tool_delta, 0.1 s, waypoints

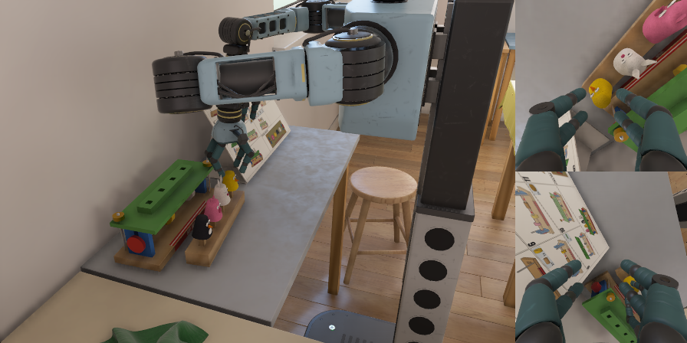R -63 417 1131, 0 100 -1, 63 -1 -78, 52, tips 19 -34 131, 19 34 131, -19 34 131, -19 -35 131. L -88 509 980, -6 100 1, -90 -5 -44, 40, tips 19 28 131, 19 -28 131, -19 -28 131, -19 28 131. Base. Camera 631, -1 47 88, 100 3 0

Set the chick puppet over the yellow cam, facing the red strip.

R500500500500500500499t500499500i500499500m500500500r500499500 L500499502500499501500t500500500i500500500m500500500r500500500 B500500500
